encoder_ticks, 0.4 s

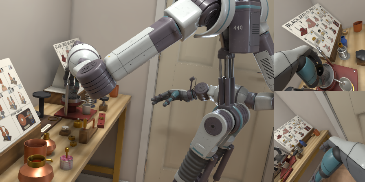R joints -27 13 4 123 56 -30 33, 390 -166 68, 37 83 -42, 87 -46 -16, 119, tips 21 -14 152, 30 130 154, 6 130 154. L joints 39 46 -40 104 37 -62 26, 678 237 134, 0 0 -100, -97 26 0, 50, tips 22 -20 153, 34 -88 155, 9 -92 154. Torso joints 556. Base. Camera -663 1419 634, 59 -76 -26, -77 -63 11
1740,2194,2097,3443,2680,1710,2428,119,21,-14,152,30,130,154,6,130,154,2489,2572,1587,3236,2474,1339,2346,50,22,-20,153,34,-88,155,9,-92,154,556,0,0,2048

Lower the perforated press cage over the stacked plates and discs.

1740,2194,2097,3444,2680,1710,2428,119,21,-14,152,30,130,154,6,130,155,2488,2571,1588,3236,2473,1340,2346,53,22,-18,153,34,-90,155,9,-94,155,555,0,0,2048
